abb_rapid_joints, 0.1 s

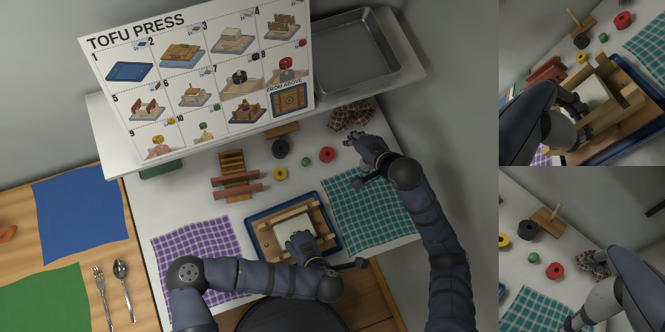R joints 31 38 -9 112 36 -96 21, 551 -311 175, 0 0 -100, 100 0 0, 96, tips 15 -12 123, 21 106 124, 4 106 125, -13 107 122, -28 104 102. L joints 80 -2 -103 112 43 -99 115, 383 -98 91, 0 2 -100, -100 0 0, 7, tips 15 -33 124, 24 -56 125, 6 -54 125, -10 -43 56, -22 -42 51. Torso joints 695. Base. Camera 341 84 1180, 28 -11 -96, -33 -94 1
T_ROB_R: MoveAbsJ [30.9,37.7,-9.4,112.3,35.8,-96.3,20.7], vmax, fine, tool0;
T_ROB_R: g_MoveTo 96.0;
T_ROB_R: Set_thumb [14.9,-12.0,123.1];
T_ROB_R: Set_index [21.1,105.6,124.2];
T_ROB_R: Set_middle [3.9,106.3,125.3];
T_ROB_R: Set_ring [-12.6,106.7,121.6];
T_ROB_R: Set_little [-28.2,104.4,102.2];
T_ROB_L: MoveAbsJ [80.5,-1.6,-103.4,112.2,43.2,-99.4,115.5], vmax, fine, tool0;
T_ROB_L: g_MoveTo 7.3;
T_ROB_L: Set_thumb [15.1,-32.6,124.0];
T_ROB_L: Set_index [23.9,-55.5,125.2];
T_ROB_L: Set_middle [5.9,-54.3,125.1];
T_ROB_L: Set_ring [-10.1,-43.2,55.8];
T_ROB_L: Set_little [-22.1,-42.2,50.8];
Set_torso [694.6];
Set_base [0.0,0.0,0.0];

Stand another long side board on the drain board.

T_ROB_L: g_MoveTo 6.3;
T_ROB_L: Set_thumb [15.0,-31.5,124.1];
T_ROB_L: Set_index [23.8,-56.5,125.2];
T_ROB_L: Set_middle [6.0,-55.3,125.2];
T_ROB_L: Set_ring [-10.4,-42.5,55.9];
T_ROB_L: Set_little [-21.7,-42.3,50.9];
